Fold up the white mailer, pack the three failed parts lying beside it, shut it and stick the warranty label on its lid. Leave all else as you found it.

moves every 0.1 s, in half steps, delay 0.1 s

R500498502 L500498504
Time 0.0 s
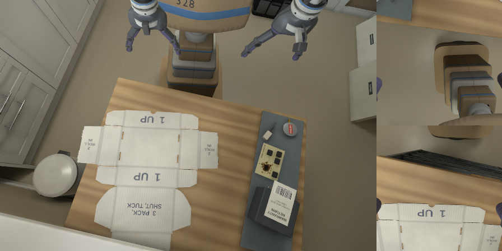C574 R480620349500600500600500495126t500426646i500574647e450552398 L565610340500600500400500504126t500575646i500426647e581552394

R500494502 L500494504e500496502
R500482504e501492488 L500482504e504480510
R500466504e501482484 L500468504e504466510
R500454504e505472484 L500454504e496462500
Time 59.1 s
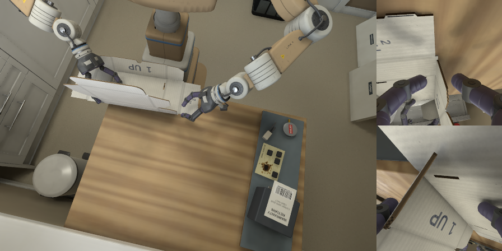C574 R433669336543563435558535573090t500446646i500552647e356614414 L505664318433574496493488401027t500522646i500478647e591604358

Ri500512500 L446504509
L447504523500496500500
Ri500513500 L462500540500494502500
L475494557498490504500
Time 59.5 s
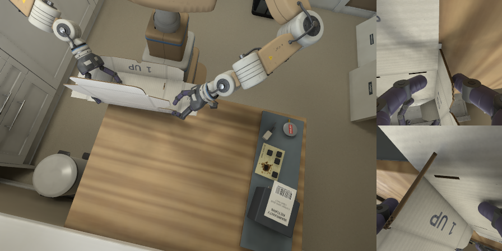C574 R433669336543563435558535573090t500446646i500553647e356614414 L495665321433574495494488401027t500522646i500478647e586606356

L479490567498486506500
Rt500504500i500514499 L465490564498484508500t500499500
L448492553500484508500t500498500
L436496533500484506500
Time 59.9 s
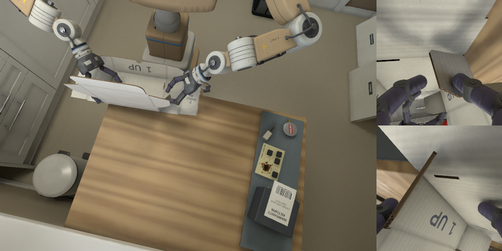C574 R433669336543563435558535573090t500446646i500552647e356614414 L488663334431571487505487401028t500523646i500478647e589611360

Rt500503501i500515499 L429500513498484506500
L431502491498484506500t500498499
Ri500515499 L437504473498484508500
Ri500516499 L459504474498488506500
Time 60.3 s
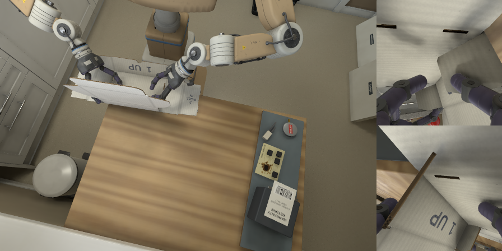C574 R433669336543563435558535573091t500445646i500553646e356614414 L473664335430568478518487402026t500521646i500478647e579617358

L487498489
Ri500516499 L512470505t500501501
L529442517t500502501e523460487
Rt500504500i500517499 L542444536502510500500e540458494
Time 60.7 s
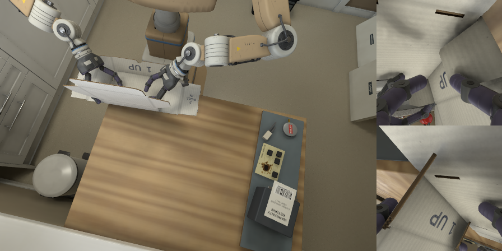C574 R433669336543563435558535573091t500445646i500553646e356614414 L471660333430567475522487403025t500520646i500478647e575618357

L551464558504522500500e555470509
L556482573504528500500
Ri500517499 L558494581504534500500
L558498581506536500500
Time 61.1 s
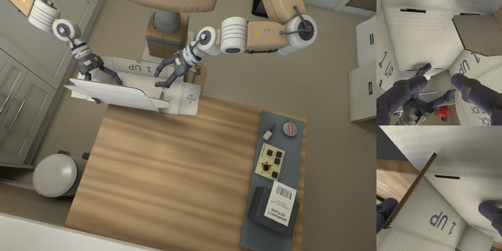C574 R433669336543563435558535573091t500445646i500553647e356613414 L482653346427567487507489401027t500522646i500478647e585612358

Ri500518498 L556500581508536500500
L556500583506536500500
Ri500519498 L554502579506536500500
L543526564506528500500
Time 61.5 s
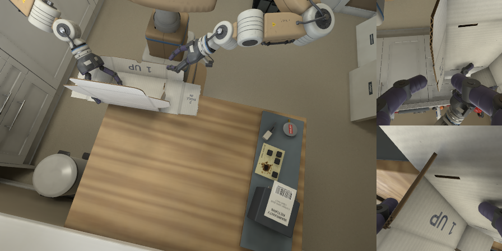C574 R433669336543563436558535573091t500446646i500553647e356613414 L493654364427567509482493402027t500522646i500478647e597608365

L528552539504518500500
Ri500520498 L519560511502510500500
L513550485
Rt500503500 L500522464
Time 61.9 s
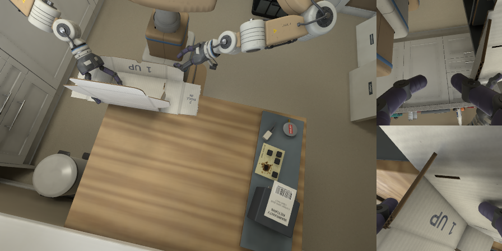C574 R432669336543563436558535573091t500446646i500553647e356613414 L498663370427566519470494405023t500518645i500478647e602611370

Ri500520497 L489508444t500507502
L469502445t500513504
Ri500522496 L448506464t500514504
L431496487t500509502
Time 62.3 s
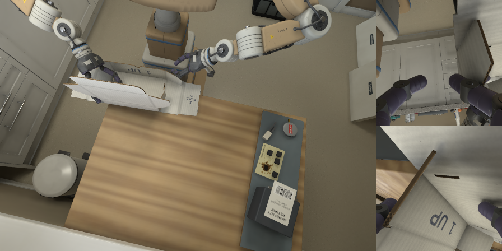C574 R433668336543563435558536573091t500445646i500553647e356614414 L494663361428567518470494405025t500520646i500478647e597611367

L432496503
L430498509e440512469
L430498509
Ri500522497 L452500504
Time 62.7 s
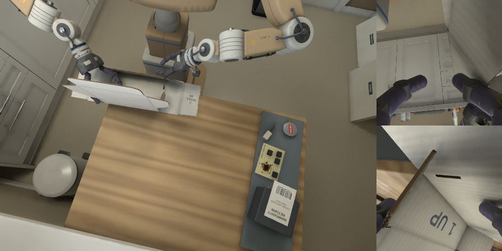C574 R432669336543563435558535573092t500445646i500554646e356613414 L480663362428567518471494404030t500525647i500478647e585615360

L484498503
Ri500521497 L530498497t500501501
L566498491t500500501
L585498486t500499500
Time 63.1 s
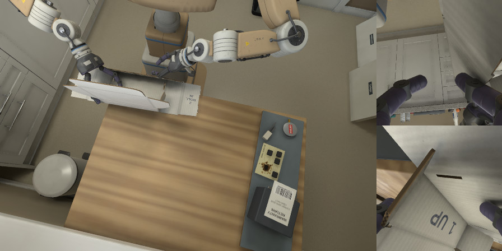C574 R432668336543563435558536573092t500445646i500554647e356613414 L480663362428567518471495405031t500526647i500478647e582616358

Rt500503501 L587498486502498502500t500498499
L590502488504492504500t500498499
L586506490506486506500t500498499
Ri500521496 L586510492508480508500
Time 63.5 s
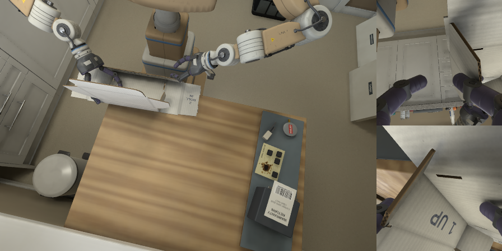C574 R432668336543563435558536573092t500445646i500554647e356613414 L498663359426566516475496403028t500523646i500478647e598611367

L584510492509476512500
L584512492511474511500
L582512492511474511500
L582512492511474511500
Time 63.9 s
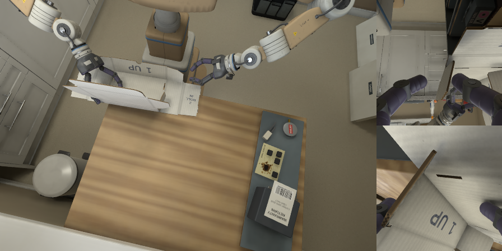C574 R432668336543563435558536573093t500445646i500554646e356613414 L516666357420559507493502400027t500522646i500478647e612604381

Rt500504500i500521497 L578510492511476511500t500499500
L552506495506484508500
L520502501
L502500502500498500500
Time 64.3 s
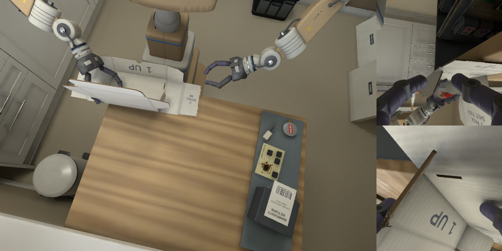C574 R432668336543563435558536573092t500445646i500554646e356613414 L529668355415553498506507400027t500522646i500478647e619596391

hold
L498498502
L477500515496508496500
L450500532492520492500
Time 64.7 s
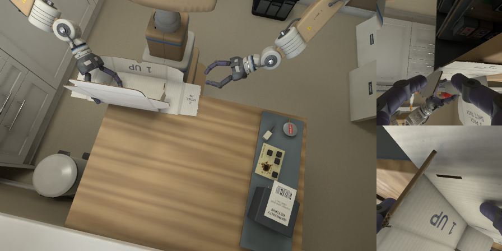C574 R432668336543563435558536573092t500445646i500554646e356613414 L529668356416554498507507400026t500521646i500478647e619596391

L434500543492526490500
L432500543489528489500
L434500541489528489500
L436500539489526489500e460536450
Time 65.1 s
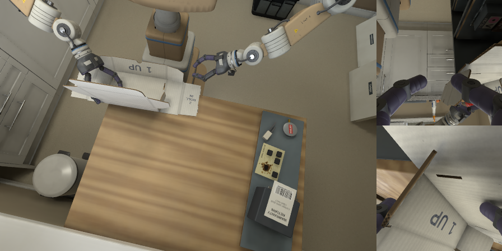C574 R432668336543563435558536573092t500445646i500554646e356613414 L515668364421560510488500401026t500521646i500478647e615603386

L441498525491524488500
L450494502494518490500
L465490486496512494500
L479486477498508498500
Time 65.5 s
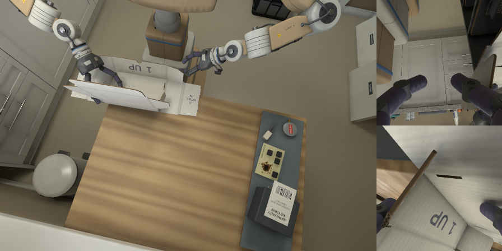C574 R432668336543563435558536573092t500445646i500554646e356614414 L503668368427566518472496404026t500521646i500478647e605610375

Rt500504501 L487484473t500501500
L491486472
L491488472
L485488475
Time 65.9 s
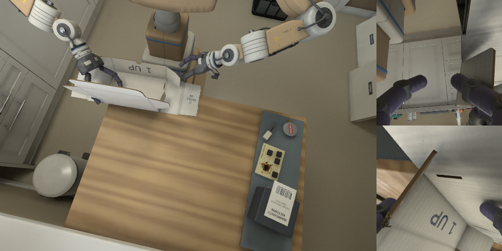C574 R432668336543563435558536573093t500445646i500554646e356614414 L500666362428567520470495405026t500521646i500478647e601611369

L479488479
L475490483
L482492491
Ri500521498
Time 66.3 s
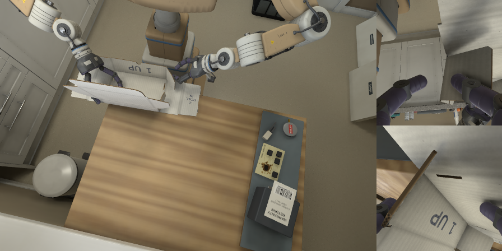C574 R432668336543563435558536573093t500445646i500554646e356614414 L496664357428567520470495405026t500521646i500478647e596611365

L500498502498500500500
Rt500504500
Ri500521497
Rt500503500i500513499 L496498502t500502501
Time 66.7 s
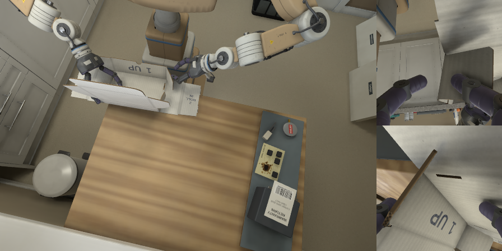C574 R432668336543563435558536573092t500445646i500554647e356613414 L496664357428567519470495405026t500521646i500478647e596611365

Rt500505500i500499500 L482496507
Rt500507500i500493500 L467494512
Rt500507500i500495500 L457494514
Rt500506501i500498501 L453496514
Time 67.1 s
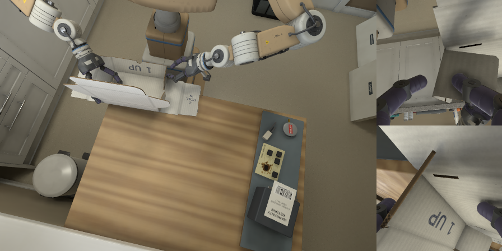C574 R433669337543563435558536573091t500443645i500551646e356614414 L491663359428567519470495405027t500522646i500478647e593612363

Rt500505501i500500501 L451498512
Rt500504501i500501501 L452500510
Ri500502502 L452500510t500499500
Rt500504501i500503502 L456498510
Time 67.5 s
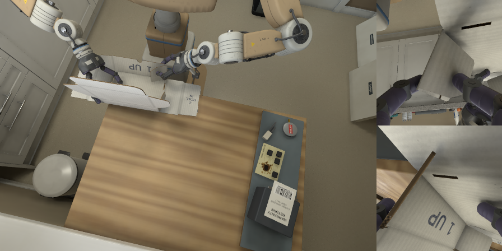C574 R433669337543563435558536573092t500442645i500551645e356614414 L480663361428567519470495405028t500523647i500478647e585615359

L474498507
L498498502
Rt500504501 L536498494
Ri500504501 L570498489
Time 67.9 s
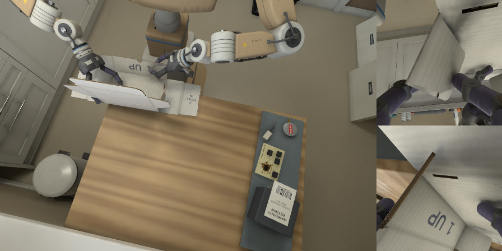C574 R433669337543563435558536573093t500441645i500551646e356614414 L477663362428567519470495405027t500522647i500478647e580617358

L585498486t500499499
L585500486502498500500
L586504488504490504500i500501500
L582506490506484508500
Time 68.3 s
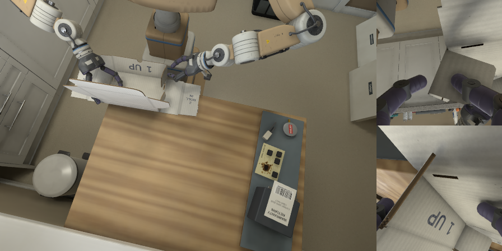C574 R433669337543563435558536573093t500441646i500551645e356614414 L494663359428566518471495404026t500521646i500478647e594612364

L582510492508478510500
L582510492511476511500
L580512494511476511500
L580512492511474511500
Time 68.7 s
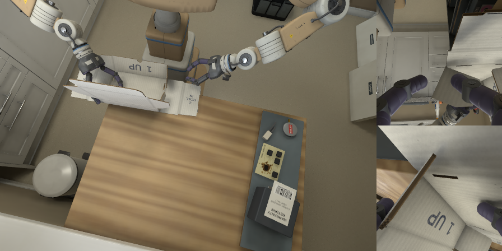C574 R433669337543563435558536573093t500441646i500551645e356614414 L512665357421560510488500401026t500521646i500479647e610607378

L580512492511474511500
L574510494508476510500
L546506498504484506500
L514502499502494502500
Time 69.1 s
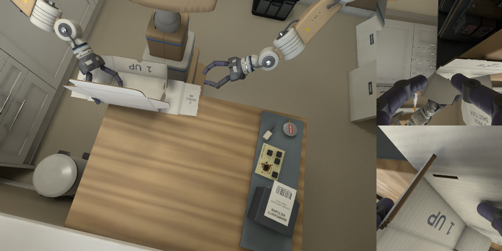C574 R433669337543563435558536573093t500441646i500551645e356614414 L529668355416554499506507400026t500521646i500479647e618598390

hold
L498498500
Rt500513501
Rt500518501
hold
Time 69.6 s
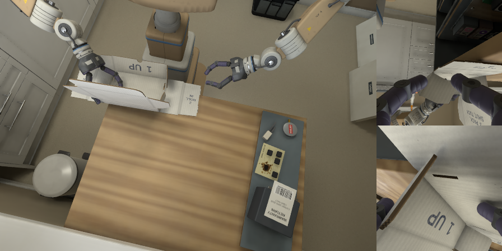C574 R433669337543563435558536573093t500441646i500551645e356614414 L529668355415553498507507400026t500521646i500479647e619597391

hold
Ri500503502
hold
hold
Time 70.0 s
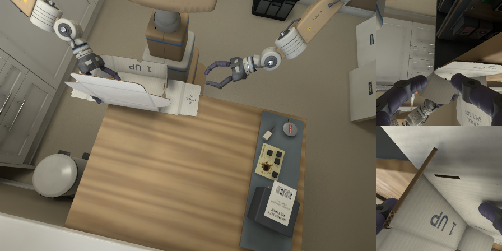C574 R433669336542562434558537573089t500447646i500553645e356614414 L529668355415553498507507400026t500521646i500479647e619597391

hold
hold
hold
L501522482t500510500i500490500
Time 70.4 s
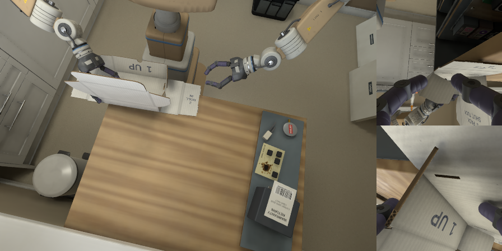C574 R433669336543562434558537573088t500448646i500553646e356614414 L529668355415553498507507400026t500521646i500479647e619597391

L502548466
L497560476
L486558499500500500500
L467536512
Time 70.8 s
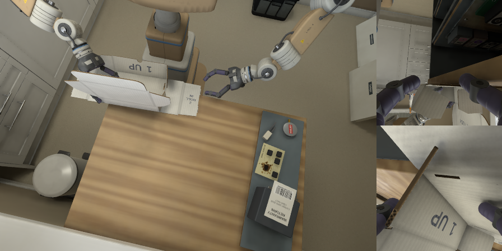C574 R433669336543562434558537573088t500448646i500553646e356614414 L529678350415553499506508400044t500531646i500470647e616604388

L455508514e487516489
L451486512t500502501
L458466508500502500500
L471448511494498502500
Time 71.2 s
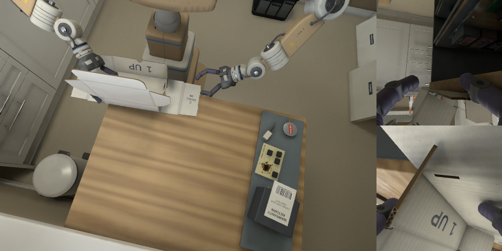C574 R433669336543562434558537573087t500449646i500552646e356614414 L520679353415553498507507400046t500532646i500469647e613608386

L479438513488494507500
L469438518486492509500
L455446518484492509500
L443462517482492509500t500499499
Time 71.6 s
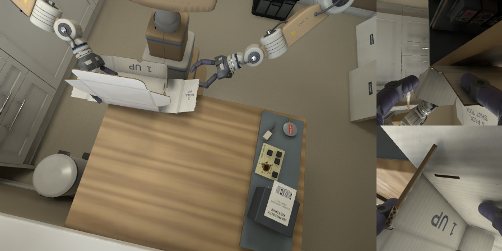C574 R433669336543562434558537573087t500449646i500553646e356614414 L513667356414549490511499401047t500532647i500469647e616605388

L431476517482490509500
L427494518480488509500
L427502518478486509500t500499500
L435500513476478509500
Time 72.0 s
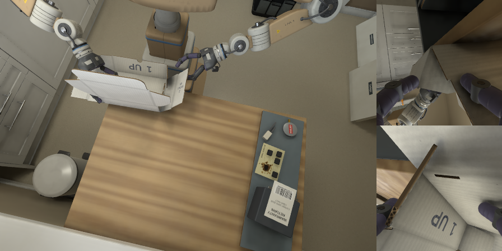C574 R433669336543562434558537573087t500449646i500553646e356614414 L499663359412541476519486403047t500532646i500469647e613613389

L446496507474472507500
L466496492474480503500
L479496479470492503500t500499500
L487492479464502504500
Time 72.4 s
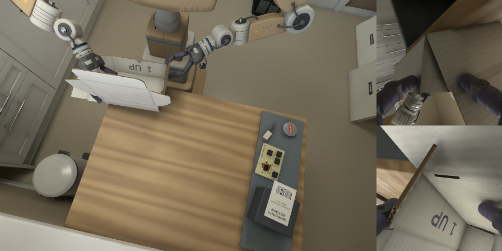C574 R433669336543562434558537573087t500449646i500552646e356614414 L489662358415531457534469411046t500531646i500469647e604629395

L491490486458508504500
L496492492456514504500
L496492496458520502500
L492494496464528496500
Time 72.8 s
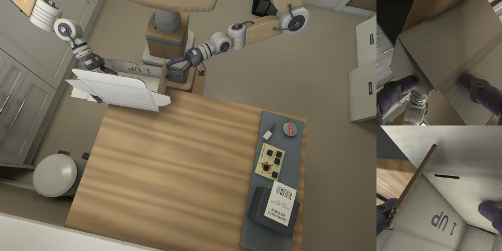C574 R433669336543562434558537573087t500449646i500552646e356614414 L488660355411515456529445422046t500531646i500468647e602632397

L490498496471534489500t500500501i500502500
L486504495485538483500
L484508493499536476500
L484510491511526475500
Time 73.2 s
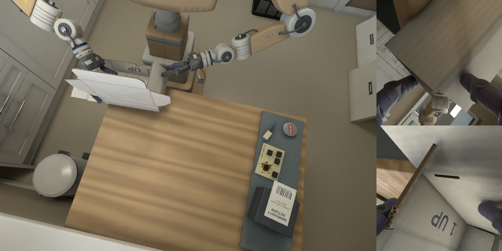C574 R433669336542562434558537573087t500449646i500552646e356614414 L486660355404517477505430428047t500532646i500468647e603628389

L486512491519518477500i500502500
L490512492515510483500t500501500
hold
hold
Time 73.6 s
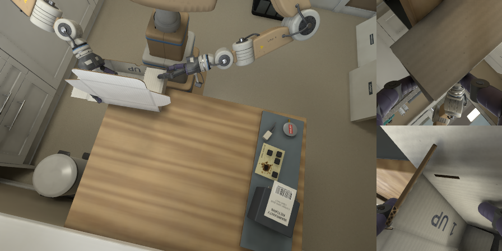C574 R433669336543562434558537573087t500449646i500552646e356614414 L484662354405530490488437423047t500532646i500469647e601624380

hold
hold
hold
Lt500499500
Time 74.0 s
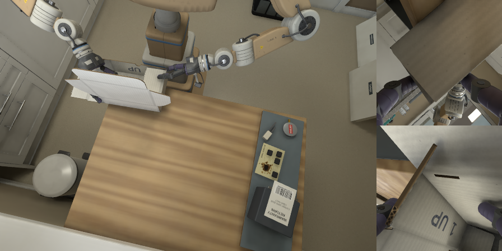C574 R433669336543562434558537573087t500449646i500552646e356614414 L484662354405530490488437423047t500532646i500469647e600623380

hold
hold
hold
hold
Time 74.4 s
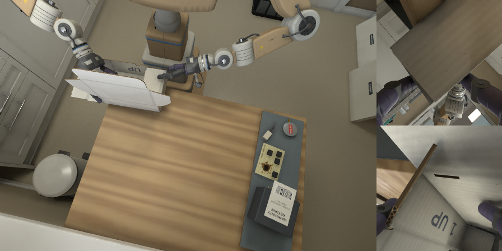C574 R433669336543562434558537573087t500449646i500552646e356614414 L484662354405531490488437423047t500532646i500469647e600623380

L506502504511512481500t500502501i500500499
L512500509516526465500
L514498505508534458500i500498500e474446427
L512498501494534456500
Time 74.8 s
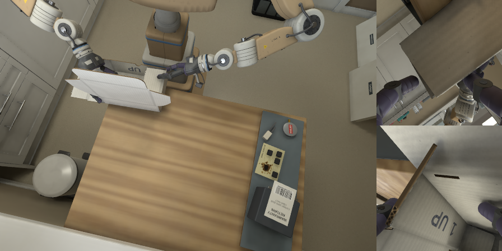C574 R433669336543562434558537573087t500449646i500552646e356614414 L485662355411545503469445422051t500537647i500469646e600619374

L512500497480534459500i500498501
L510500496470532461500t500495499
L508502494464532466500t500494499i500499500
L506502492459530474500t500493499
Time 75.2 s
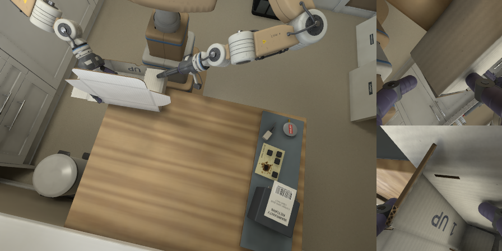C574 R433669336543562435558537573086t500449646i500553646e356614414 L488661354428568512438446443054t500538647i500467647e592610361

L503504488455532484500t500493499
L503506484456532492500t500493499
L499508480454534502500
L495510474456534510500t500494499
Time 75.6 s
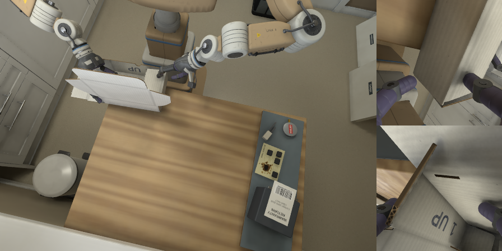C574 R433669336543562434558537573086t500449646i500553646e356614414 L488662351436577504424438479051t500534646i500467647e586605356

L488510465457532512500
L480510461456528506500t500497500
L475504471461518488500
L471500483464508470500t500498500
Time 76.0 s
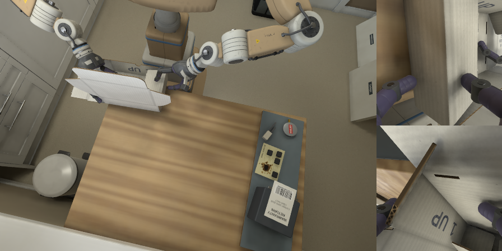C574 R433669336543562434558537573086t500449646i500552646e356614414 L484663344432573496428433517049t500532645i500466647e587608357

L476508491476498459500
L484520497486492459500t500500501
L490524498490490460500
L494524500492490462500t500501501e391462477
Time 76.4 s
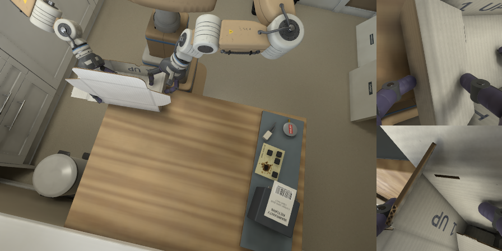C574 R433669336543562434558537573086t500450646i500553646e356614414 L480666342453587484413458525049t500532646i500466647e568602348

L498516500495492474500e425466486
hold
Lt500501500
hold
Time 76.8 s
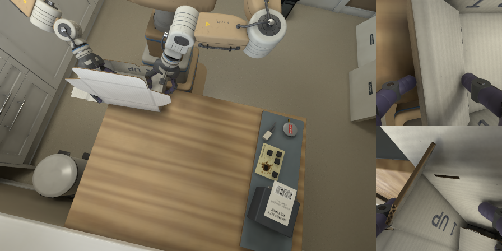C574 R433669336543562434558537573086t500450646i500553646e356614414 L480669342467592480407472522050t500533646i500466647e554597344

Lt500499500i500505500
L500500500500498496500t500499500
L502502498500498494500i500505500e484482497
L502502498498498494500t500495499i500505499e482478497
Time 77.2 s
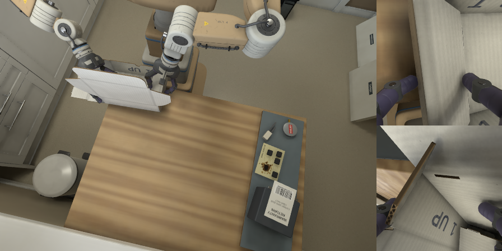C574 R433669336543562434558537573086t500450646i500553646e356614414 L480669342469593480406473522049t500534646i500469647e553596344

L504502500498498494500t500486496i500518495e480482499
L506502500500498492500t500477493i500529490e480484499
L508502498500498492500t500477493i500531488e482482499
L504500500498498494500t500481494i500532487e482482499
